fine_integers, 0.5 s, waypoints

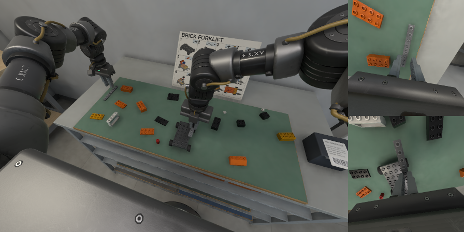R 469 59 88, 0 0 -100, -5 -100 0, 9. L 596 577 70, 0 0 -100, 1 100 0, 24. Base. Head 19 52. Camera 121 26 583, 59 20 -78, 33 -94 0
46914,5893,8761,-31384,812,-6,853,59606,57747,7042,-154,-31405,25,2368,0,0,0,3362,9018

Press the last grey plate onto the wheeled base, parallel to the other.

46807,7038,8010,-31396,-284,-2,0,59619,57681,7071,-154,-31402,19,2368,13,-2,3,3359,9018
